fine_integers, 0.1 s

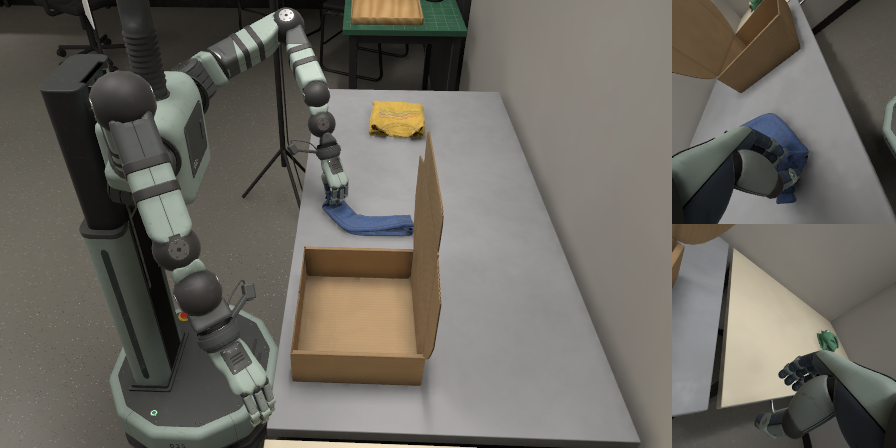R 336 -583 921, 0 1 -100, 69 -72 0, 50, tips 13 8 104, 17 70 105, 3 71 105, -11 71 102. L 424 116 805, -10 14 -98, -54 82 18, 2, tips 13 -33 103, 17 -49 104, 4 -48 104, -11 -45 102. Base. Camera 488 -1108 1702, -3 78 -63, 100 4 0
33552,-58268,92067,-29124,-11638,-24,4959,1298,824,10415,1735,7016,10535,315,7070,10546,-1053,7115,10193,42405,11622,80502,8839,-29413,-2585,249,1318,-3321,10325,1716,-4874,10444,368,-4785,10423,-1065,-4466,10221,0,0,0

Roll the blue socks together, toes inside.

33575,-58274,92044,-29122,-11638,-23,4962,1298,882,10411,1770,6946,10554,322,7017,10544,-1082,7150,10232,42630,11300,80987,8694,-28896,-4343,0,1424,-4523,9870,1716,-3974,10144,378,-4490,10295,-1064,-4450,10218,-4,-1,0
